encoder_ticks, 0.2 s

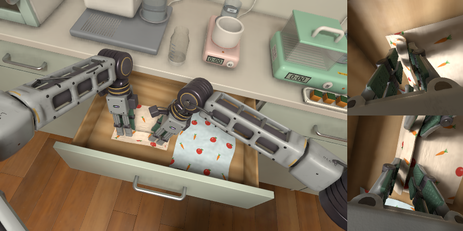R joints 75 -22 -84 45 -94 72 -25, 520 335 720, -9 34 -94, 99 0 -10, 28. L joints 102 65 -121 85 111 -85 -75, 520 447 716, -30 -17 -94, 95 -1 -30, 23. Torso joints 166. Camera 188 304 1354, 55 -1 -83, 18 -98 13
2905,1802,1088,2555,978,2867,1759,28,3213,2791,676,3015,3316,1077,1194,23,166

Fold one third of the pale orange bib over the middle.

2908,1814,1083,2572,963,2845,1761,46,3215,2799,683,3024,3302,1104,1193,44,166
